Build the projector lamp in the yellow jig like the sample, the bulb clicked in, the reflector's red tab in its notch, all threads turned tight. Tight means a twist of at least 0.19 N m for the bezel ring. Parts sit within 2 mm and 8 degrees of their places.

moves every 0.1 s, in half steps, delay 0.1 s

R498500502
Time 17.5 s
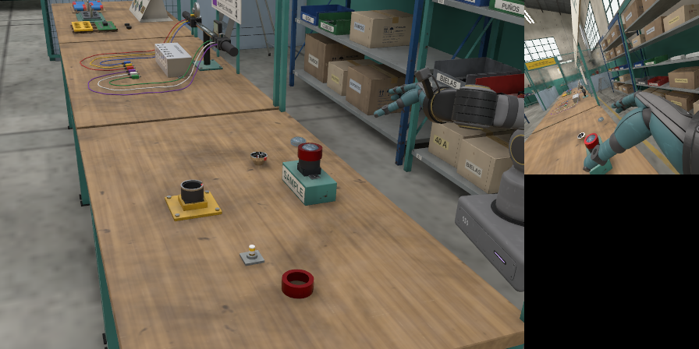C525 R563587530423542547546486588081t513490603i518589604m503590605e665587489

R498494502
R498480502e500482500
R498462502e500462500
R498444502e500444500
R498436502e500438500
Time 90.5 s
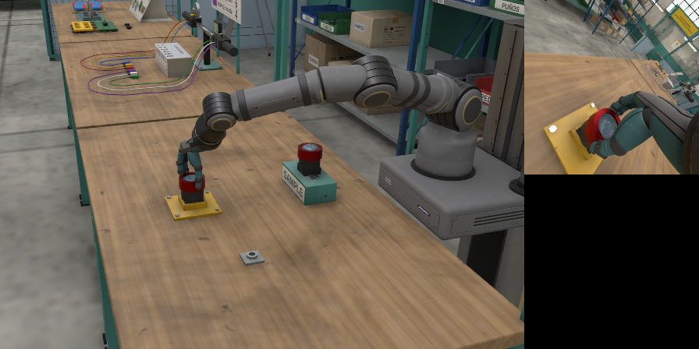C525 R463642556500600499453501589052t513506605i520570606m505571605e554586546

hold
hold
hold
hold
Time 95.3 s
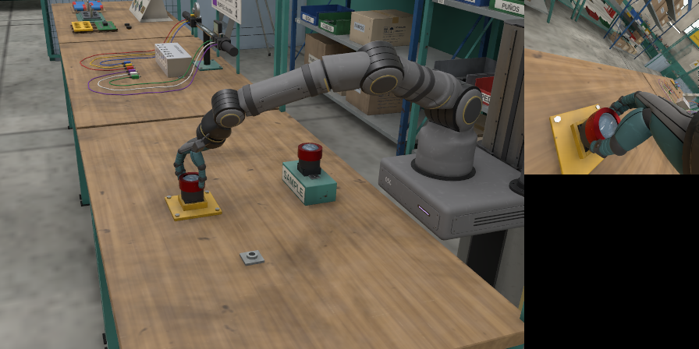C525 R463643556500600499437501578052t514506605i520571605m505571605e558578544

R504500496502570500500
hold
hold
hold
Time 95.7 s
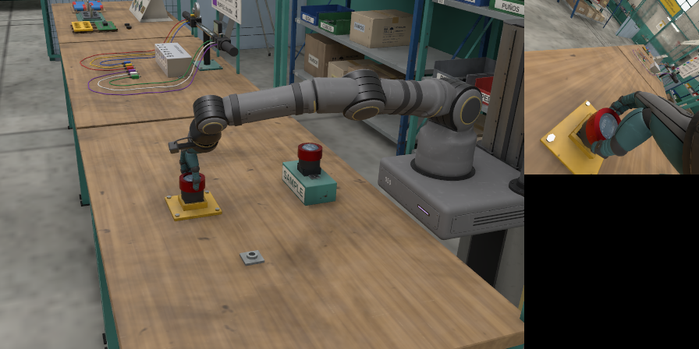C525 R463643556500600500463500593052t513507604i520571605m506572605e553588547

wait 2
Rt501512499i499493500m500494499
R500500500500494500500t500503500i500498500m500498500
R500500500500468500500t500499500i500501500m500501500
R500500500500440500500t500499500i500501500m500501500
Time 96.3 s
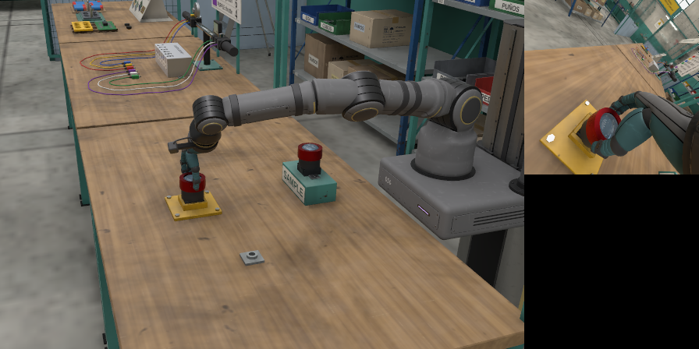C525 R463643556500600500462500593053t513507604i521572605m506573605e553588546

R502498500500414500500t500498500i500502500m500502500
R504498502500390500500t500498500i500502500m500502500
R504500502500372500500t499495500i500504500m500505500
R504502502500360500500t499496500m500504500
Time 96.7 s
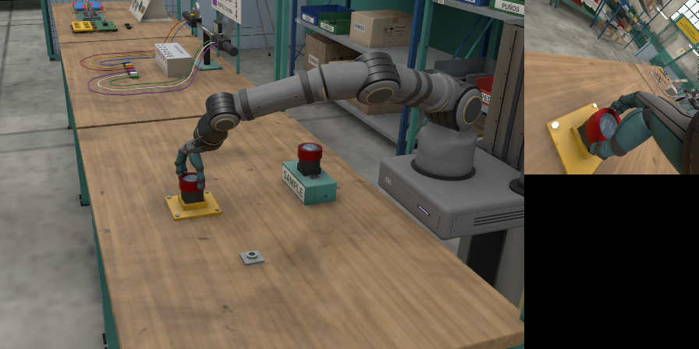C525 R463643556501600499425501567058t513505604i521575605m506575605e560572545

R504502500500354500500m500501500
R502498500500354502500
R498492500498354504500
R494486500496354504500i499499500
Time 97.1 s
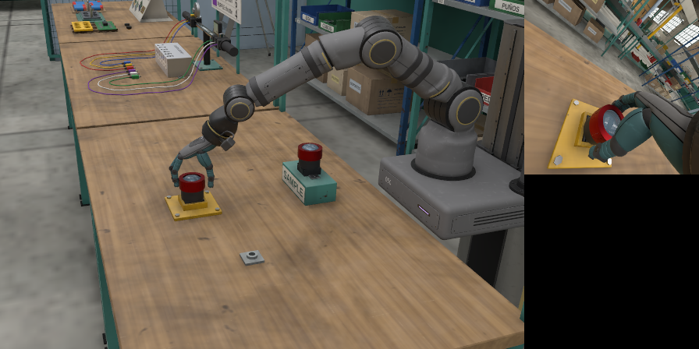C525 R464645556503600501400503506064t513501605i521578605m505578605e559563561

R492482502496354504500
R492482506494364504500
R494488510494378502500
R496494510494394502500
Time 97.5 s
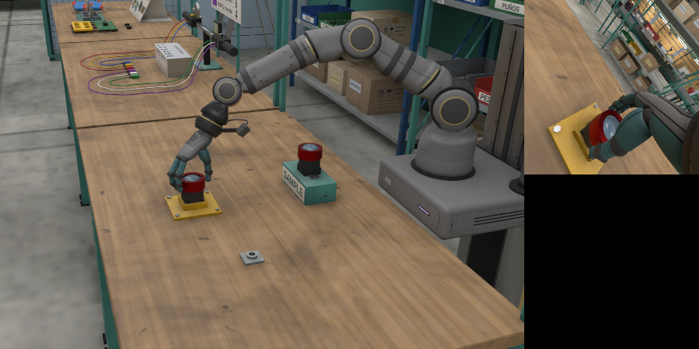C525 R464643554501600502425502434064t512501605i520577605m506577605e554570585

R500500510496426500500
hold
hold
hold
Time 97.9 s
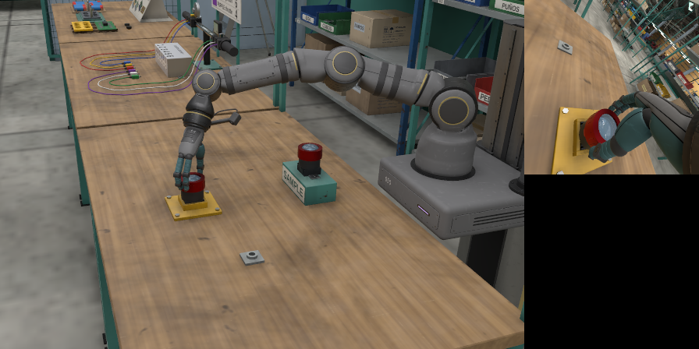C525 R463642556500600500463500407064t512501604i520577605m506577605e548586586

R500500500500498500500
hold
hold
hold
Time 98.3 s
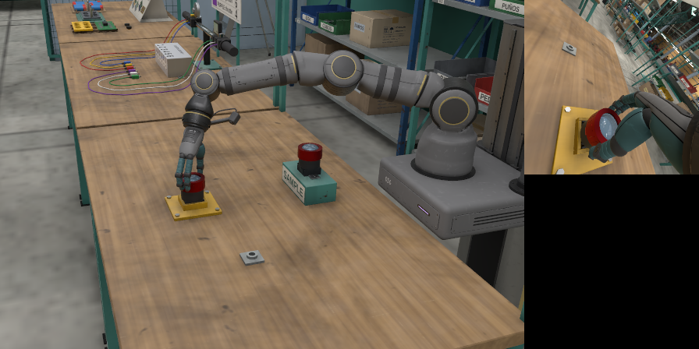C525 R463643556500600500465500406064t512501604i520577605m506577605e547588585

Rt500503500i500496500m500497500
R500500500500502500500t500505500i500494500m500495500
Ri500494500m500495500
Rt500505500i500494500m500495500
R502498502500502500500t500505500i500499500m500495500
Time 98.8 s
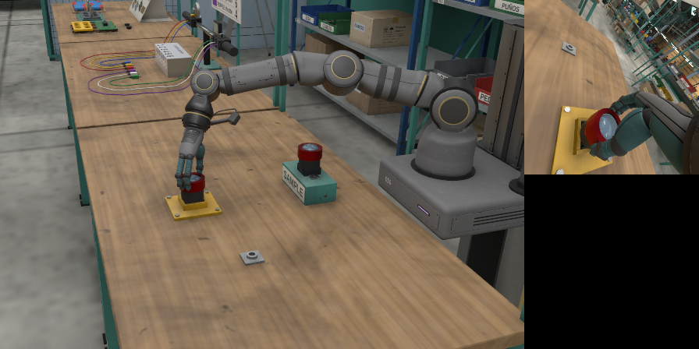C525 R463643556500600500464500407055t513505604i520572605m506573605e547587585

R500498502500506500500t500504500i500498500m500498500
R500498500500532500500t501510500i500495500m500496499
R500500500500564500500t501516499i500491500m500493499
R502500500500592500500t501517499m500492499
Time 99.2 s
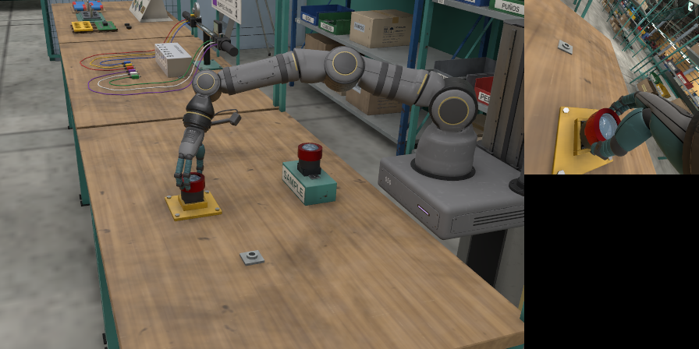C525 R463643556500600500453500412053t513506605i520571605m506572605e549582588

R504502500500616500500t501518499i499491500m499491499
R504504500500632500500t501518498
R504506500500640500500t502518498i499491499
R504506502500642500500
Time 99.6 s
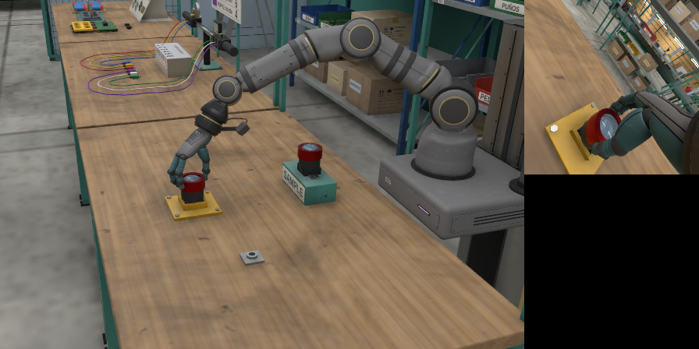C525 R463643555501600501413501450051t511507604i520571605m505572605e555568585

R502504504500644500500
R500502502500646500500t504515499i499489500m500489499
R500498500502650502500
R500498498504646502500
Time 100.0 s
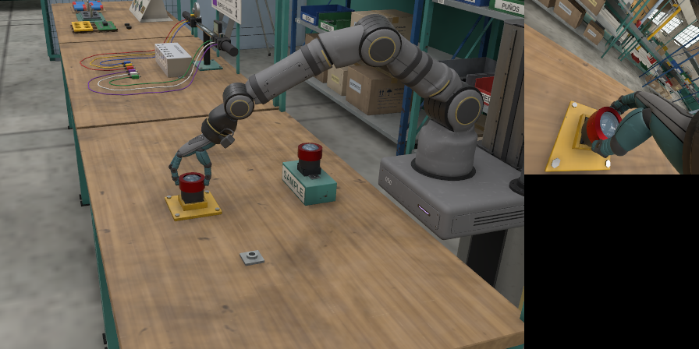C525 R463643556502600498406502534052t515508604i521572605m505572605e560565553

R500498496506634502500
R500498496506618502500t498516498i498489499
R502500496504600500500
R504500496504570500500
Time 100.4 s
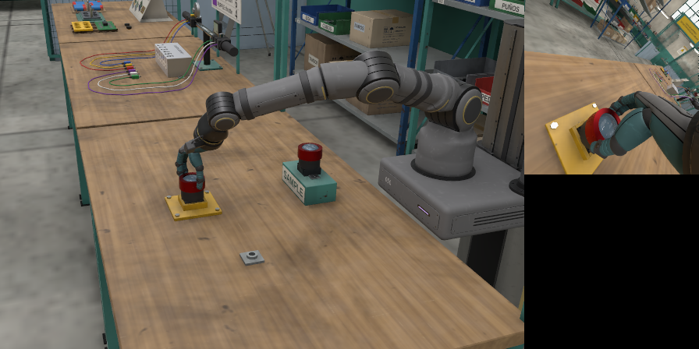C525 R463643556500600499448500586052t513506604i520570605m505571606e556583544

hold
hold
hold
hold
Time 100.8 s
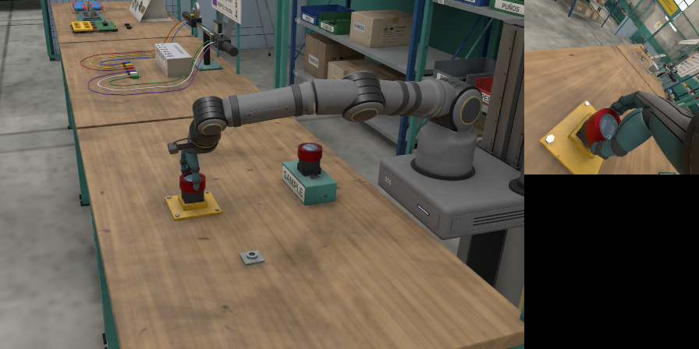C525 R463643556500600501464499593052t512507604i520571605m505571606e552590547

hold
Rt501512500i499493500m500494499
R502502500498492500500t500504500i500498500m500498500
R500500500498468500500t500499500i500501500m500501500
R500500500498440500500t500499500i500501500m500501500
